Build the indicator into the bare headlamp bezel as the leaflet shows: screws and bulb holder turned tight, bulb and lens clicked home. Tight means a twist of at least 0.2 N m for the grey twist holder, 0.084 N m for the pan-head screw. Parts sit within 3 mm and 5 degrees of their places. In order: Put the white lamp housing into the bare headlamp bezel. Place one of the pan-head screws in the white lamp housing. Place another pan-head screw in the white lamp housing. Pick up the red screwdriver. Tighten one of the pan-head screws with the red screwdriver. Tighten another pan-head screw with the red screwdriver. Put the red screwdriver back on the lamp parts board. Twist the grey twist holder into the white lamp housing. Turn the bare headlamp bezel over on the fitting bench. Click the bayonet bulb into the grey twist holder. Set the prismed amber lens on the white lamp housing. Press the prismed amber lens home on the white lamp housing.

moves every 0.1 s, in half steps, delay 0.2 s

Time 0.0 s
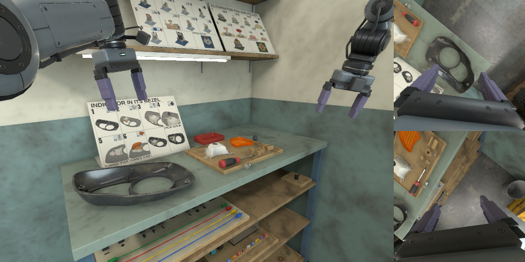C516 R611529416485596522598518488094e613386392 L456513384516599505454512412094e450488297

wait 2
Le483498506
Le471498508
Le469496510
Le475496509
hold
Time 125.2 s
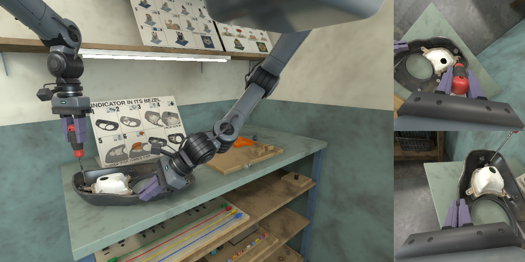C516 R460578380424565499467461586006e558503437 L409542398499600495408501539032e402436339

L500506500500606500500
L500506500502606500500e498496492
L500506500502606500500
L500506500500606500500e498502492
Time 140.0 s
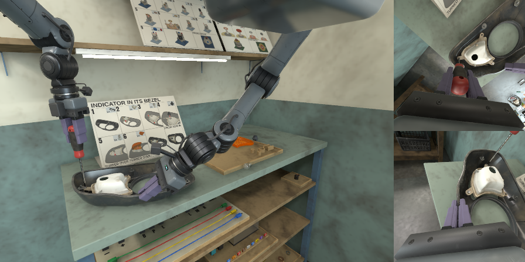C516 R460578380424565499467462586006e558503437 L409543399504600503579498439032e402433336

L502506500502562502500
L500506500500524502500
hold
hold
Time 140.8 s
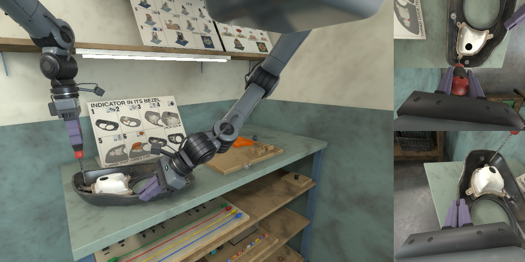C516 R460578380424565499467462586006e558503437 L409543399505600501547499412032e402432337

L498488498500456500500
L499492496500418500500
L501498496500400500500e498512480
L500498500500398502500
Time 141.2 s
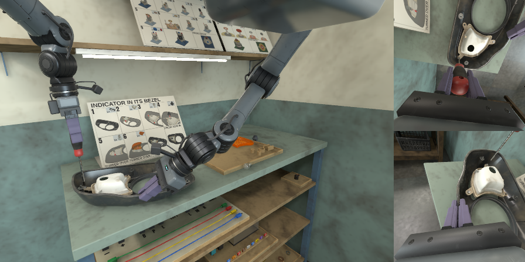C516 R460578380424565499467462586006e558503437 L409541399504600503569499428032e402433334

L498500502500398502500
L498500500500398500500
L498500500500396500500e500508498
L498500500500396500500
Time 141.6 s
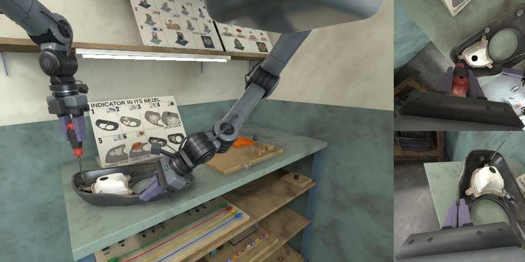C516 R460578380424565499467461586006e558503437 L409541399500600505600500498032e401436331

L500500500500398500500
L500500498500398500500
L500500498500398500500
L500500498498398500500e502508508
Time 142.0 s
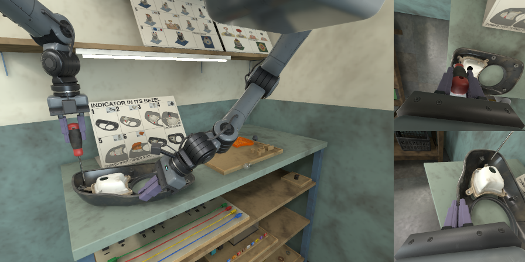C516 R460578380424565499467461586006e558503437 L408541398497600504572500569032e402439331

L500500498498396500500
L498500500500396502500
L500500498500396500500e501508506
L502498500500398500500
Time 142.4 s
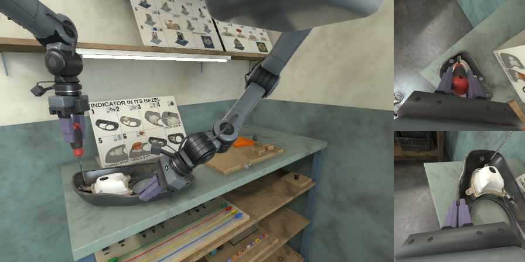C516 R460578380424565499467461586006e558502437 L408541398495600500492500600032e402441333

L502498500498398500500
L502500500500398500500
L500500500500396500500e501508504
L500500500500396500500e500492508
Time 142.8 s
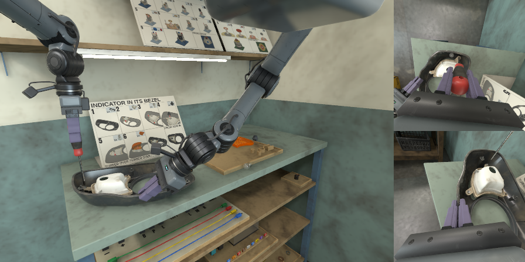C516 R460578380424565499467461586006e558502437 L409541398496600496431500573032e402444334

L502500500500398500500
L502500500500398500500
L502502500498396500500e501508494
L500502502500404500500
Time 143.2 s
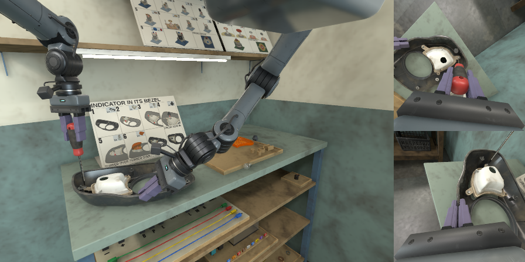C516 R460578380424565499467461586006e558503437 L409541398500600495400500503032e402444334

L500502502500440500500
hold
hold
hold
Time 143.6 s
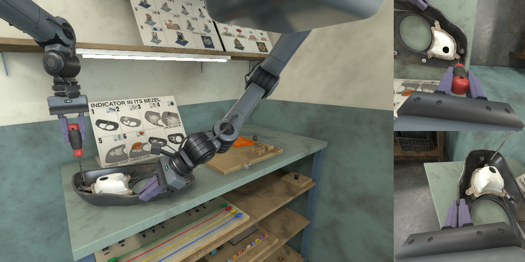C516 R460578380424565499467461586006e558503437 L409542398503600495414500449032e402446334

L502502500
L504506499
L502510500
L500510502500506500500
L500508498500544500500
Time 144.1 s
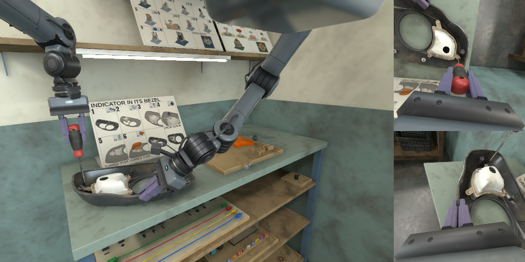C516 R460578380424565499467461586006e558503437 L409542398503600495414500449032e402446334

L500506498500584500500e500488508
L500506498500602500500
L500506498500606500500
L498506498500606500500
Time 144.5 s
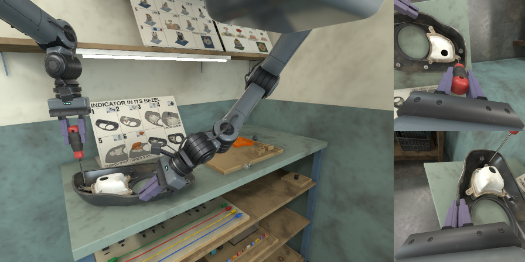C516 R460578380424565499467462586006e558503437 L409543398501600495401500489032e402444335

L498506498500606500500e499484504
L498506500500608500500
L500506500500608500500
L500506500500606500500
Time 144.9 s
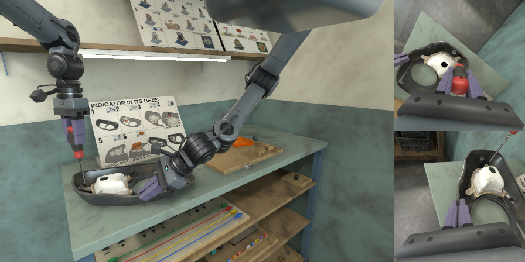C516 R460578380424565499467462586006e558503437 L408543398497600496422500563032e402441336

L500506500502606500500
L500506500502608500500e498488492
L500506502500606500500
L500506502500606500500
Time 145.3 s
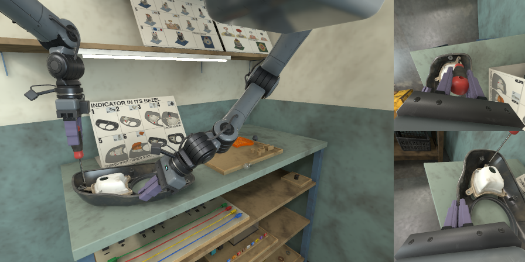C516 R460578380424565499467462586006e558502437 L408543398495600500492500600032e402439334

L502506502500608500500e499488496
L502506500502608500500
L502506500500606500500e498484502
L504506499500606500500
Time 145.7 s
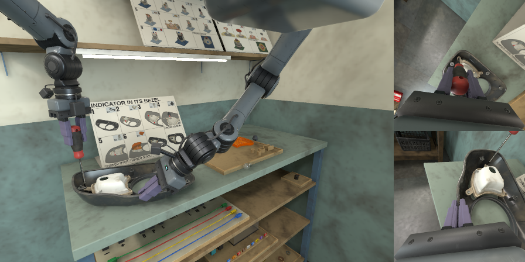C516 R460578380424565499467462586006e558503437 L408543399497600503566500575032e402436334

Re498500498 L504506501500606500500e500500498
L504506499500606500500
L504506499502606500500
L504506497502608500500e500502500
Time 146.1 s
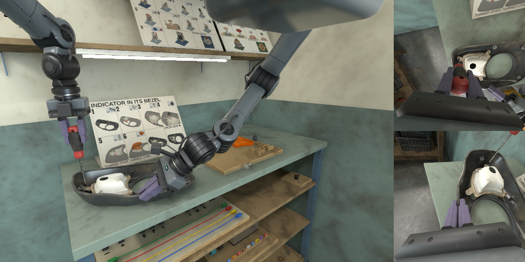C516 R460578380424565499467462586006e558503437 L409543399500600504600499505032e402434334

L504506497500608500500
L504506497500606500500
L502506498500600500500
L502506498500562500500
